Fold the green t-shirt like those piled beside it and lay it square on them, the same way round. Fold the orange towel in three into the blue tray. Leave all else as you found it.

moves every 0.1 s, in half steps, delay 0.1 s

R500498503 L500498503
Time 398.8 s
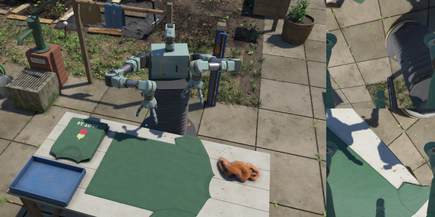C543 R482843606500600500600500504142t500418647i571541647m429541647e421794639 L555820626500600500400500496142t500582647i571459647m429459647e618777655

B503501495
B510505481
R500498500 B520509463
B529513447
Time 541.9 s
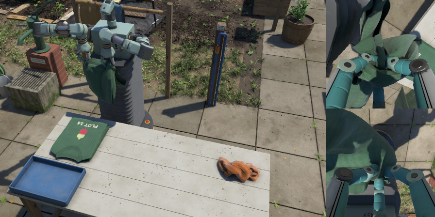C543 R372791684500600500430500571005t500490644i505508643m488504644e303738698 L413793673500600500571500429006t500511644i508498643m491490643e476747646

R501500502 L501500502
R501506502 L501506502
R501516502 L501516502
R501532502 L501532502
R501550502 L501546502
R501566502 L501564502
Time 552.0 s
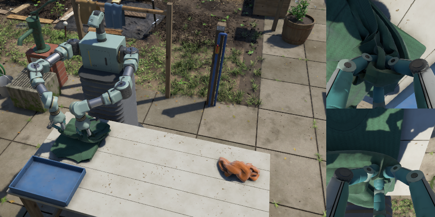C543 R343847577502600508430496571005t500490644i505508643m488504644e305774632 L384848566502600508571504430006t500511644i508498643m491490643e445780594

R491522477496500501500 L495520479
R490528473496500501500 L494524475496500501500
R491534467494498502500 L492528471
R490536465494498502500 L490528468496500501500
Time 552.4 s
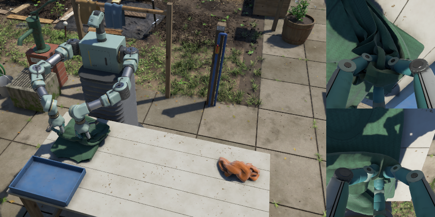C543 R342852572502600506430497571005t500490644i505508643m488504644e309778630 L383852561502600507571504430006t500511644i508498643m491490643e441783595

R489536464494500502500 L491530467496500501500
R489538464494500502500 L491530467496500501500
R490536465494500502500 L491530470496500501500
R490534468494500502500 L491526470496500501500
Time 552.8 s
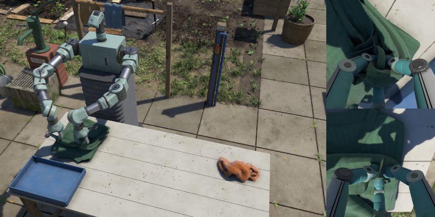C543 R340858566501600504430498571005t500490644i505508643m488504644e312782629 L381857556502600505571503430006t500511644i508498643m491490643e437785595

R489530471494500502500 L492524474496500501500
R492524474494500502500 L494520477
R494518482 L496516483
R496512488 L499510491
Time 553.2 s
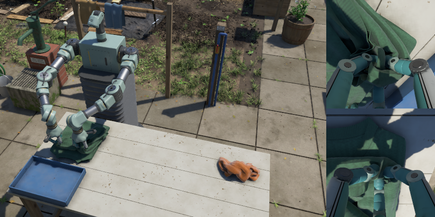C543 R338863561500600501430499571005t500490644i505508643m488503644e318787627 L379861551501600504571502429006t500511643i508498643m491490643e430789597

L500506497
hold
L500498503498500501500
hold
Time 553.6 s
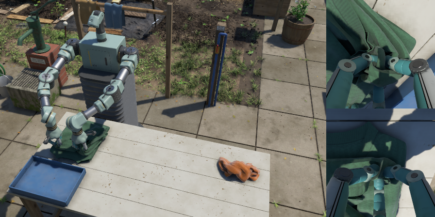C543 R338865559500600500430500571005t500490644i505508643m488503644e320788626 L379863550501600504571502429006t500511643i508498643m491490643e428790598

hold
L502498503
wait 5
Rt500526482i474480473m533484472 Lt500475483i470515473m529522474
Rt500513491i486487486m521491485 Lt500488492i482508486m517515486
Rt500485501i513503501m494507500 L501496504t500515501i510492501m490500500
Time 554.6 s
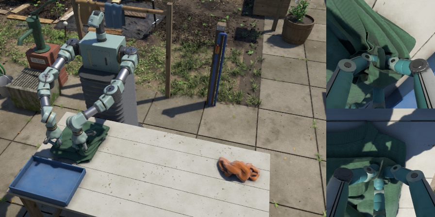C543 R338865559500600500430500571005t500490644i505508643m488503644e320789626 L379863550501600503571502429006t500511644i508498643m491490643e428790597

Rt500465503i534515504m473519503 Lt500533503i531480504m470488503
Rt500464502i538519504m468522503 Lt500536503i535476504m466485503
Rt500475501m472518502 Li533479501m473485502
Rt500491500i512506500m488507500 Lt500509500i523485498m489494500
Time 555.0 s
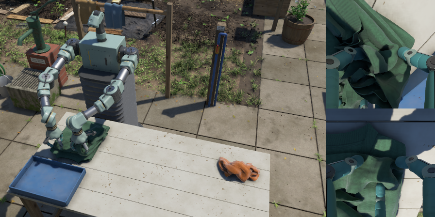C543 R337865559500600500430500571069t500456647i536521647m464520647e320789626 L379863550501600503571502429069t500544647i535480647m463479646e428790597

Ri502501500m498502500 Lt500501500i515491498m498498500
Rt500501500m501499500 Li506496499
Rt500504500i495497500m505497500 Li501500500m501501500
Rt500501500i499500500m501499500 L503496505i497502501
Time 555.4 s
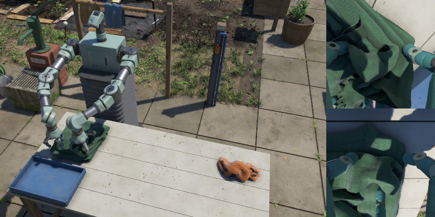C543 R338865559500600500430500571081t500452647i542524647m458524646e320788626 L379863550501600503571502429089t500548647i552469645m458475646e428790597

Li495503501
Ri502501500 Li494504501m501500500
R501494504t500499500 L501494504i493505501
Li494504501
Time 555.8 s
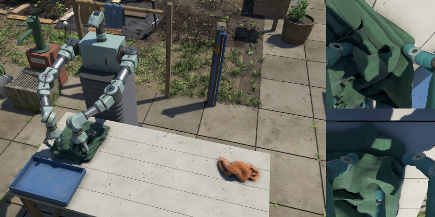C543 R338865559500600500430500571079t500453647i541524647m459524646e320788626 L379862550501600503571502429085t500548647i547472646m458476646e428790597

hold
hold
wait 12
R500498507
R500496507 L505496507
